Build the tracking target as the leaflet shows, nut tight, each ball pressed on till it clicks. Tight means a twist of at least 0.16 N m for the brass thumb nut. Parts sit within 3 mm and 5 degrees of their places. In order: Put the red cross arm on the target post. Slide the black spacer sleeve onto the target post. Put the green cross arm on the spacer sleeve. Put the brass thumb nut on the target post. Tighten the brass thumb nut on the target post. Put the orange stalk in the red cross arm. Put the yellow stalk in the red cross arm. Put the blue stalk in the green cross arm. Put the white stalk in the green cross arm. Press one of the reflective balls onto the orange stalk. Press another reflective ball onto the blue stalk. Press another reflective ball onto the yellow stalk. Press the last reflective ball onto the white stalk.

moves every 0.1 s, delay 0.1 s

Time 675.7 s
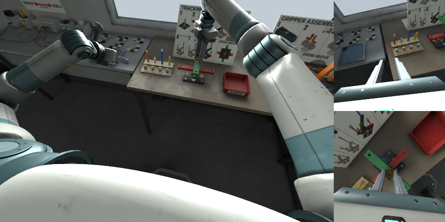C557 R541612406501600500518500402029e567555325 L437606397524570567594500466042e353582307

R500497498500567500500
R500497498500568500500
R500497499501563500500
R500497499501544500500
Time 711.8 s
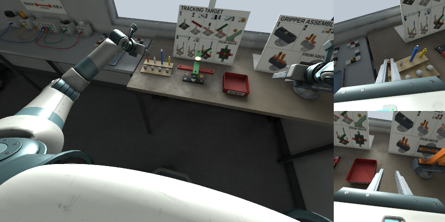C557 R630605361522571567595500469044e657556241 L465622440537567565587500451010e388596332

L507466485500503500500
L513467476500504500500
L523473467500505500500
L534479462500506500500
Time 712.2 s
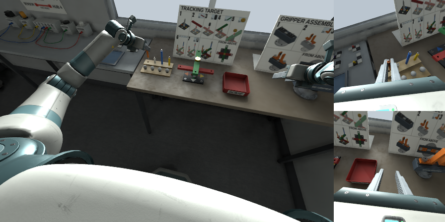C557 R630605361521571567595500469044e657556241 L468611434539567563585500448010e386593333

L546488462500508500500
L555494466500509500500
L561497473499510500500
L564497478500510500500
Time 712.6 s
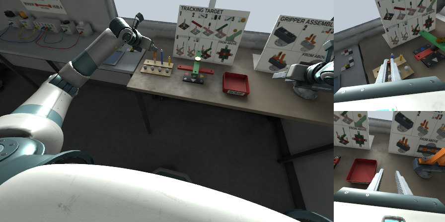C557 R630605361522571567595500469044e657556241 L484607422544567560580500440010e392594336

L565495483500510500500
L565491485500511499500
L561487487500511499500
R499498499 L554487487500510500500
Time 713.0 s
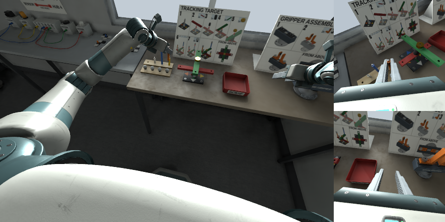C557 R630605361522571567595500469044e657556241 L506606416551567554572500431010e406594341

L541490489500508500500
R499498499 L528496490500506500500
L515504493
L506511496
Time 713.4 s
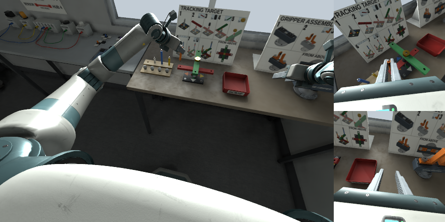C557 R630605361521571567595500469044e657556241 L519603413556567549566500425010e413593344

L501511499
L499506499
hold
hold
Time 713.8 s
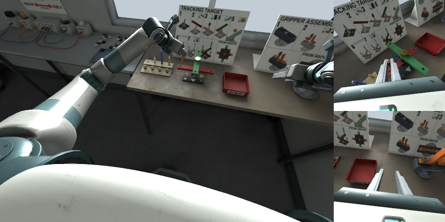C557 R630604361521571567595500469044e657556241 L521606412556567549565500424010e414595343

hold
hold
hold
hold
hold
L498499500
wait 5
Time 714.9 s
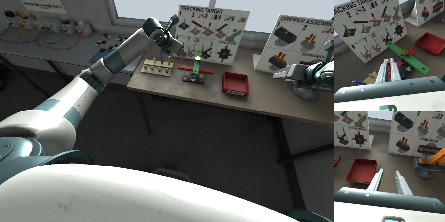C557 R630605361521571567595500469044e657556241 L520606413556567549565500424010e413595343

hold
L496503503
L494508506
L494511506
L496512503
L498511500
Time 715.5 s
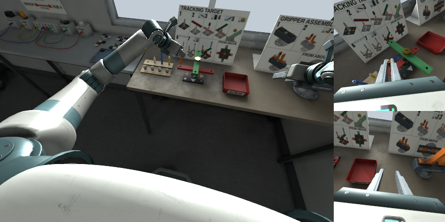C557 R630604361521571567595500469044e657556241 L519610414556567548565500424010e413596343

L499510499
L499509499
L499509499
L499508499
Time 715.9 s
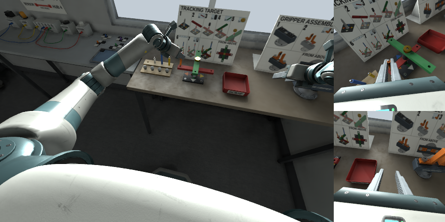C557 R630604361521571567595500469044e657556241 L519613415556567549565500424010e412598342

L499508499
L499507500
hold
hold
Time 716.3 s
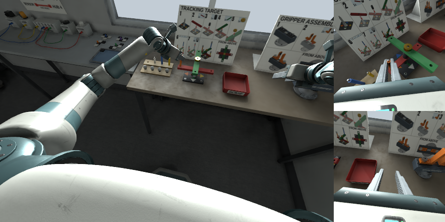C557 R630605361521571567595500469044e657556241 L519615414556567549565500424010e412599341

L499499499
hold
hold
L499499499500500500524
hold
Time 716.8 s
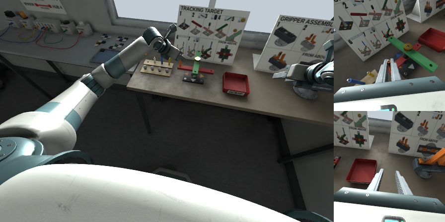C557 R630604361521571567595500469044e657556241 L519615415556567549565500424013e412599341

L499499499
hold
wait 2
L492491493
L486483488
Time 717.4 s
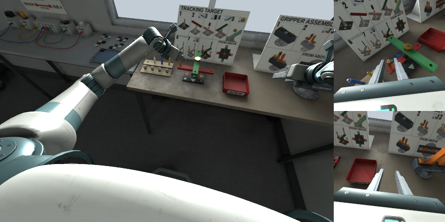C557 R630604361521571567595500469044e657556241 L519615414556567549565500424034e412599341

L480477484
L478478483500499500500
L472488488500495500500
L467499495500492499500
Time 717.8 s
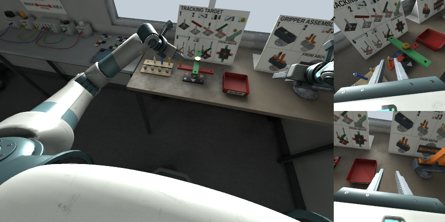C557 R630604361521571567595500469044e657556241 L513609410556567549566500425034e405597340

L462511505500489499500
L461517514501486499500
L466521524501485500500
L474521530501484500500
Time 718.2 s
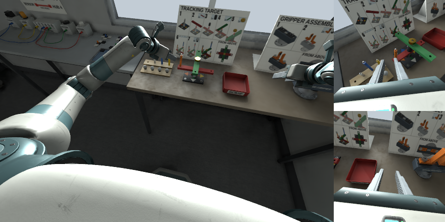C557 R630604361521571567595500469044e657556241 L501612412549566556575500434034e398600336

L486520529501486500500
L495517522501489499500
L499511513
hold
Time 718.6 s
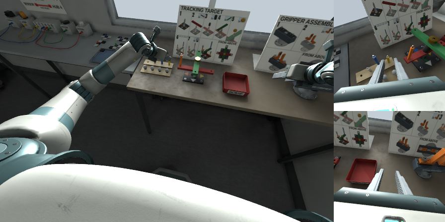C557 R630605361521571567595500469044e657556241 L496618421541566563584500446034e401603335

hold
L499499500500499500500
hold
hold
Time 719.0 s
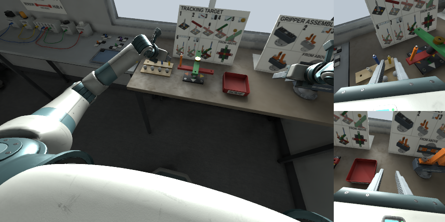C557 R630604361521571567595500469044e657556241 L496620422539566564585500448034e402604335

hold
L503506505
L507513512
L509519516e514502505
L510519517
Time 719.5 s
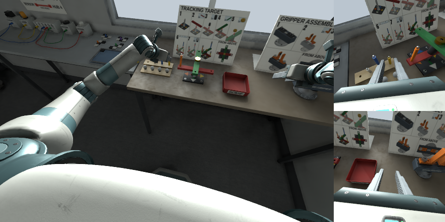C557 R630604361522571567595500469044e657556241 L498623425539566564585500448034e405604336

L508517516
L507514513
L505509508
hold
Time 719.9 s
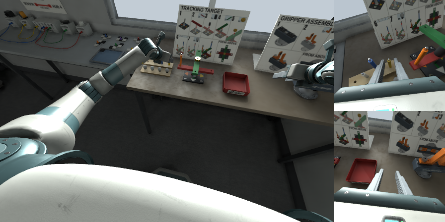C557 R630604361521571567595500469044e657556241 L501628430539566564585500448034e409605337

hold
hold
hold
L499499499500500500466
hold
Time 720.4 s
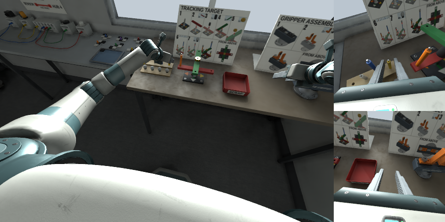C557 R630604361521571567595500469044e657556241 L501629431539566564585500448034e409605337

hold
hold
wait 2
L499490499
L500481499
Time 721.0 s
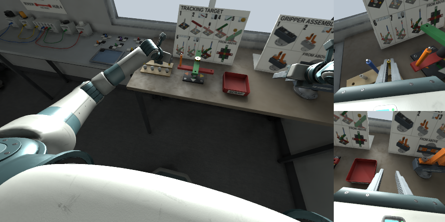C557 R630604361521571567595500469044e657556241 L501629431539566564585500448010e409605337

L503472499500503500500
L510466499500506500500
L522460499500511500500
L535455498500514500500
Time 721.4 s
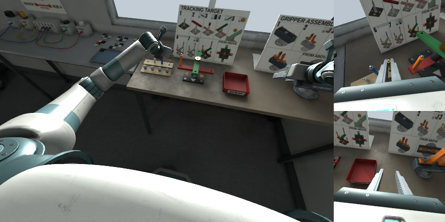C557 R630604361521571567595500469044e657556241 L504620431542566563583500445010e410601339

L546454497500516500500
L553455496500516500500
L556458494500516500500
L559462492500515500500
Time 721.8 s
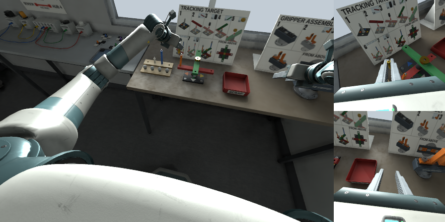C557 R630604361522571567595500469044e657556241 L521604430553566553571500429010e421590347

L561467489500515500500
L562473486500514499500
L559483480500513499500
L553493473501512499500
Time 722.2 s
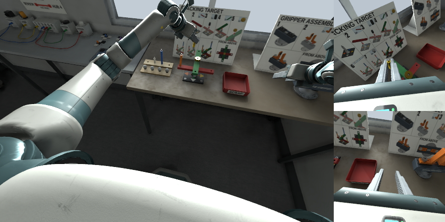C557 R630604360522571567595500469044e657556241 L542595425561566543558500418010e436582351

L546505463501512500500
L541513454500512500500
L537518449500512500500
L534521450500511500500
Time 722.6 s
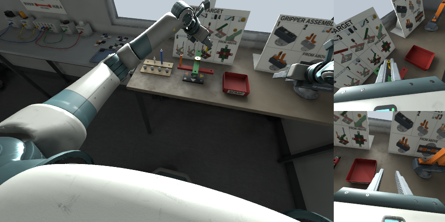C557 R630604360521571567595500469044e657556241 L557598411567566535546500411010e442585350

L528523460500509500500
L521525472499507499500
L511525485
L504524493500503499500
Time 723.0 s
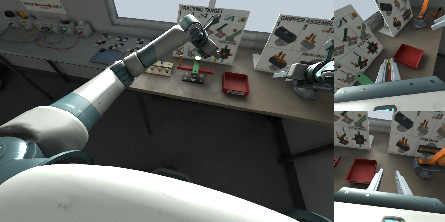C557 R630604361521571567595500469044e657556241 L565606401570566529538500407010e445590348

L500516497
hold
hold
hold
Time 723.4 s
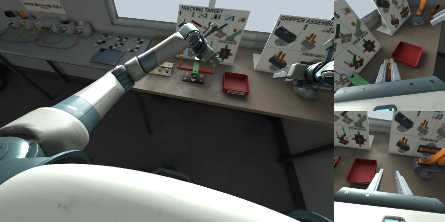C557 R630604361521571567595500469044e657556241 L566611400570565528537500407010e445593346

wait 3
L498503502
L497507505
L497511505
L497511503
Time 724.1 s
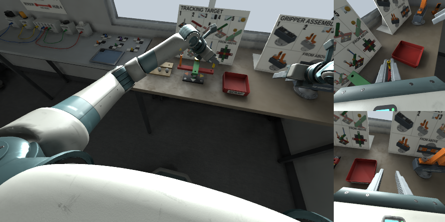C557 R630604361521571567595500469044e657556241 L565613401570566528537500407010e445594346

L498511500
L498510499
L499510499
L499509500
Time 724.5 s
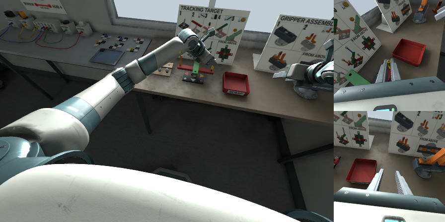C557 R630604361521571567595500469044e657556241 L565617402570565528537500407010e444596345

L499508500
L499506500
L499503499
L499501499
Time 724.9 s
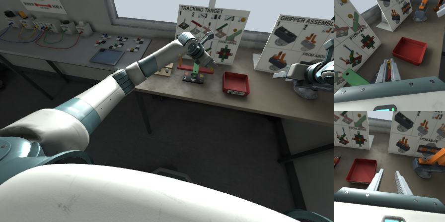C557 R630604361521571567595500469044e657556241 L565619402570565528537500407010e444597345

hold
hold
L499500499500500500524
hold
hold
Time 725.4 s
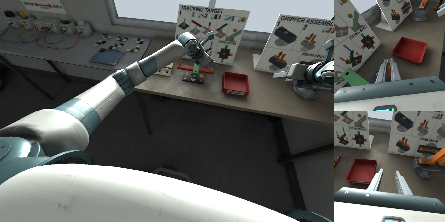C557 R630604361521571567595500469044e657556241 L565620402570566528537500407034e444597345

hold
hold
hold
hold
L490490496
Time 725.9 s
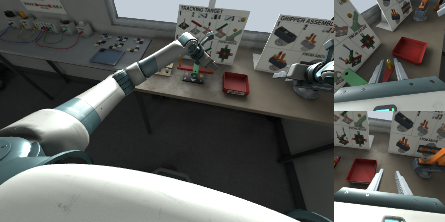C557 R630604361521571567595500469044e657556241 L565620402570565528537500407034e444597345

L482482492
L474474489
L474469486500499500500
L481463482500497500500
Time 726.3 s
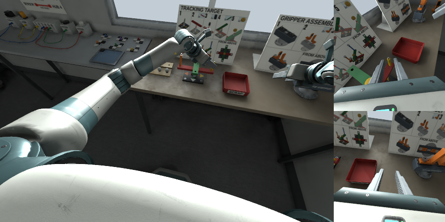C557 R630604361521571567595500469044e657556241 L558613399570565528537501407034e438596346

L492458477500496500500
L502453472500495500500
L507452470500494500500e515484507
L503456473500494500500e514485506
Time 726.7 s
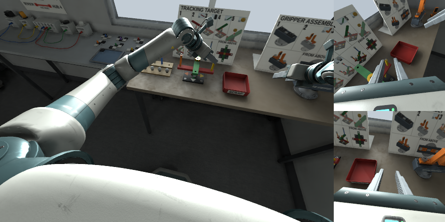C557 R630604361521571567595500469044e657556241 L557598391568565533542501409034e437591348

L495466478499495500500
L481477487500495500500
L468488493500495500500
L454499502500494500500
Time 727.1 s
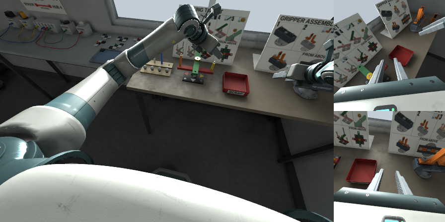C557 R630604361521571567595500469044e657556241 L553589385566565537548501412034e436588349

L444508510499493500500
L438514516499492500500
L436517520500491500500
L436519522500490500500
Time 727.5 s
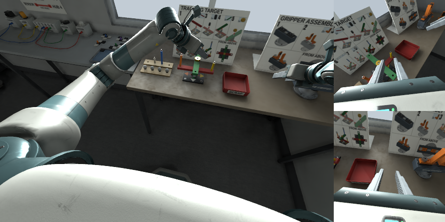C557 R630604361521571567595500469044e657556241 L534593390563565542556500417034e420592346

L436520525500489500500
L437521527500488500500
L437521528500488501500
L438521530500488500500
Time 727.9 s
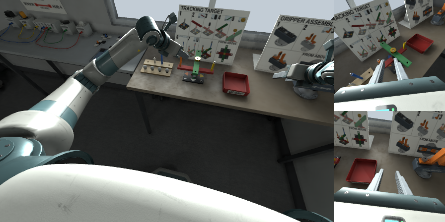C557 R630604361521571567595500469044e657556241 L513600400557565550566500425034e404595340

L439520532500487500500
L441521535500487500500
L444520538500486500500
L452519540500487500500
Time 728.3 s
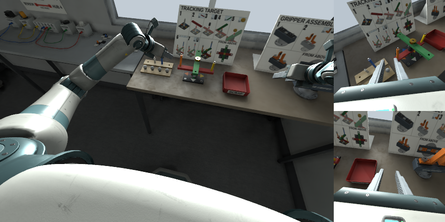C557 R630604361521571567595500469044e657556241 L496607410550566557575500434034e395597336

L461519539500488501500
L477517533500490501500
L489514525501492500500
L497509514501495500500
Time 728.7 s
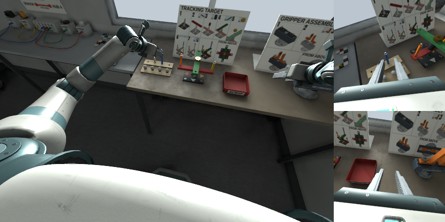C557 R630604361522571567595500469044e657556241 L484614424541566563584500446034e392599334

hold
L499501501
hold
hold
hold
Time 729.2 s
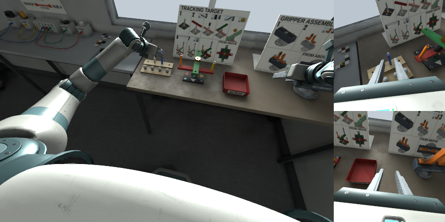C557 R630604361521571567595500469044e657556241 L484615425540566564585500447034e393599334

hold
hold
L500499499
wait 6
L503506505
L507513511
L510518516
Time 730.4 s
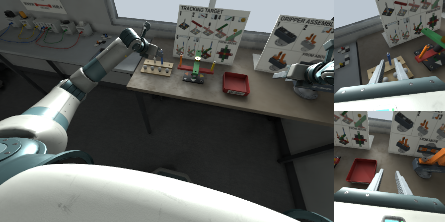C557 R630604361521571567595500469044e657556241 L485616426539566564585500447034e395600334

L510519517
L509517515
L507514512
L504509508
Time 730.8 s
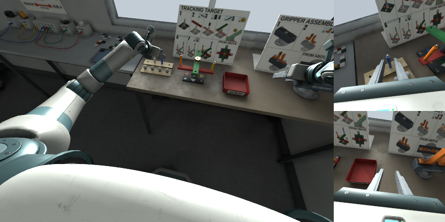C557 R630604361521571567595500469044e657556241 L488623432540566564585500447034e400602335

hold
hold
hold
hold
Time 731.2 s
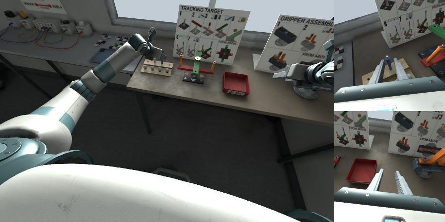C557 R630604361521571567595500469044e657556241 L489625434539566564585500447034e401602336

L499499499500500500466
hold
hold
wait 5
L499490499
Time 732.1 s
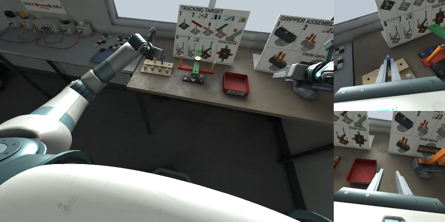C557 R630604361521571567595500469044e657556241 L489625434539566564585500447010e401602336

L500482499
L507475499500502500500
L516473498500504500500
L532472498500507500500
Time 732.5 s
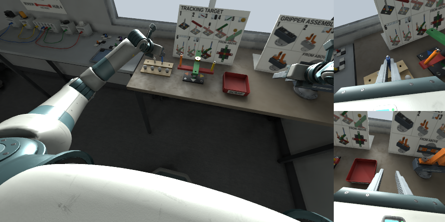C557 R630604361522571567595500469044e657556241 L492618434541566563584500446010e403599338

L547472499500509500500
L558471501500512500500
L563470502500513500500
L563467502500513500500
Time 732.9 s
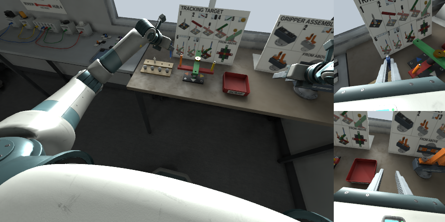C557 R630604361522571567595500469044e657556241 L509609434548566558577500436010e414593344

L563463501500513499500
L561461498500514500500
L560460494501514500500
L557463491501513500500
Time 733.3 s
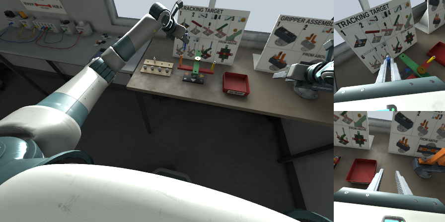C557 R630604360522571567595500469044e657556241 L530597433556566549566500425010e430584350

L554468488501512499500
L544479489500510499500
L532490491500508499500
L518503494500505500500
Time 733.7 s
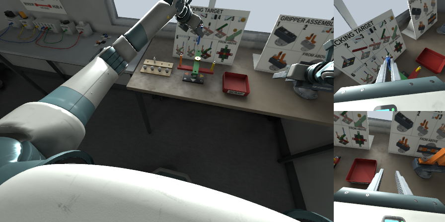C557 R630604360521571567595500469044e657556241 L546589430562566542556500417010e442577353

L507510497
L501511498
hold
hold
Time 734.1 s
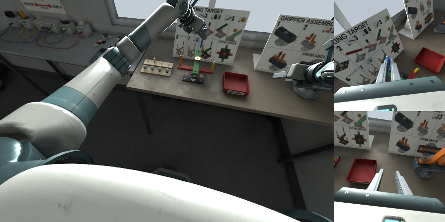C557 R630604360521571567595500469044e657556241 L549593429563566541554500416010e443578352

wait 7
L498498499
hold
hold
hold
hold
hold
L497503502
L495508506
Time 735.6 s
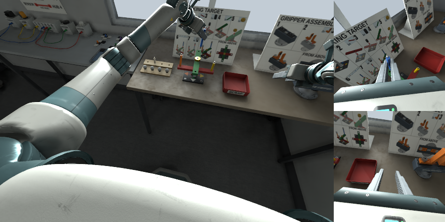C557 R630604360521571567595500469044e657556241 L548593429563566541554500416010e443578352

L495511506
L497512503
L498511500
L498511499
